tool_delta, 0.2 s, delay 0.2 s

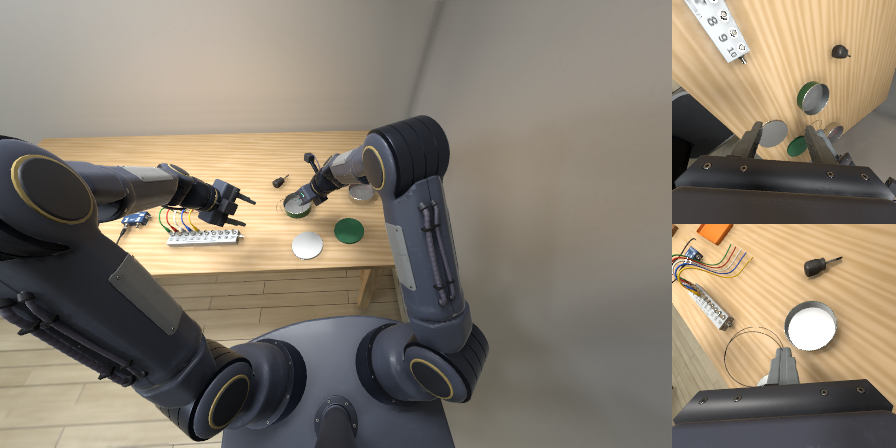R -120 597 502, -57 80 19, 63 28 72, 0. L -269 540 411, 35 87 34, 40 -47 79, 60. Camera 717, 0 82 57, 100 0 0

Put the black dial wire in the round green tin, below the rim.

R533515493482486489500 L505497497499502496500
